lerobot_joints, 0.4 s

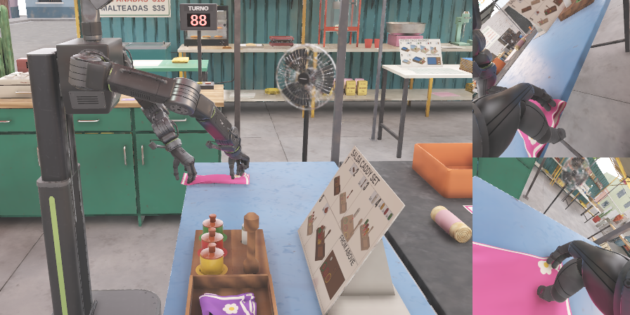R joints 80 12 -124 71 88 -17 6, 543 23 13, -1 -2 -100, 51 86 -2, 40, tips 12 13 104, 20 66 105, 5 66 105, -8 34 56, -17 33 50. L joints 29 28 -79 118 6 -72 54, 346 -13 14, -3 1 -100, -86 52 3, 40, tips 12 -13 105, 20 -65 106, 5 -66 106, -8 -34 55, -18 -33 50. Torso joints 821. Base. Camera 466 -1809 670, 4 95 -31, 100 -4 0
{"right_j1.pos": 79.6, "right_j2.pos": 12.1, "right_j3.pos": -124.3, "right_j4.pos": 70.6, "right_j5.pos": 87.5, "right_j6.pos": -16.7, "right_j7.pos": 5.8, "right_grip.pos": 50, "right_thumb_x.pos": 12.1, "right_thumb_y.pos": 13.2, "right_thumb_z.pos": 104.0, "right_index_x.pos": 20.3, "right_index_y.pos": 65.7, "right_index_z.pos": 104.9, "right_middle_x.pos": 5.4, "right_middle_y.pos": 65.9, "right_middle_z.pos": 105.2, "right_ring_x.pos": -8.0, "right_ring_y.pos": 33.5, "right_ring_z.pos": 55.8, "right_little_x.pos": -17.5, "right_little_y.pos": 32.5, "right_little_z.pos": 49.9, "left_j1.pos": 29.1, "left_j2.pos": 28.5, "left_j3.pos": -79.1, "left_j4.pos": 117.6, "left_j5.pos": 6.0, "left_j6.pos": -71.9, "left_j7.pos": 53.7, "left_grip.pos": 50, "left_thumb_x.pos": 12.3, "left_thumb_y.pos": -12.6, "left_thumb_z.pos": 104.6, "left_index_x.pos": 19.9, "left_index_y.pos": -65.4, "left_index_z.pos": 105.7, "left_middle_x.pos": 5.1, "left_middle_y.pos": -65.8, "left_middle_z.pos": 105.7, "left_ring_x.pos": -8.0, "left_ring_y.pos": -34.0, "left_ring_z.pos": 55.1, "left_little_x.pos": -17.5, "left_little_y.pos": -33.0, "left_little_z.pos": 49.8, "t1.pos": 820.8, "forward.pos": 0.0, "left.pos": 0.0, "turn_left.pos": 0.0}

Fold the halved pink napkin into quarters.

{"right_j1.pos": 81.9, "right_j2.pos": 16.8, "right_j3.pos": -121.7, "right_j4.pos": 80.9, "right_j5.pos": 70.3, "right_j6.pos": -21.6, "right_j7.pos": 23.7, "right_grip.pos": 50, "right_thumb_x.pos": 12.2, "right_thumb_y.pos": 13.7, "right_thumb_z.pos": 104.0, "right_index_x.pos": 20.3, "right_index_y.pos": 65.5, "right_index_z.pos": 104.9, "right_middle_x.pos": 4.6, "right_middle_y.pos": 66.0, "right_middle_z.pos": 106.2, "right_ring_x.pos": -8.0, "right_ring_y.pos": 33.6, "right_ring_z.pos": 55.8, "right_little_x.pos": -17.3, "right_little_y.pos": 32.5, "right_little_z.pos": 50.0, "left_j1.pos": 29.7, "left_j2.pos": 31.8, "left_j3.pos": -77.4, "left_j4.pos": 123.3, "left_j5.pos": 7.9, "left_j6.pos": -75.5, "left_j7.pos": 54.2, "left_grip.pos": 51, "left_thumb_x.pos": 12.3, "left_thumb_y.pos": -12.6, "left_thumb_z.pos": 104.6, "left_index_x.pos": 19.9, "left_index_y.pos": -65.6, "left_index_z.pos": 104.9, "left_middle_x.pos": 5.1, "left_middle_y.pos": -66.1, "left_middle_z.pos": 105.3, "left_ring_x.pos": -8.1, "left_ring_y.pos": -34.2, "left_ring_z.pos": 55.3, "left_little_x.pos": -17.3, "left_little_y.pos": -33.0, "left_little_z.pos": 49.9, "t1.pos": 820.5, "forward.pos": 0.0, "left.pos": 0.2, "turn_left.pos": 0.0}
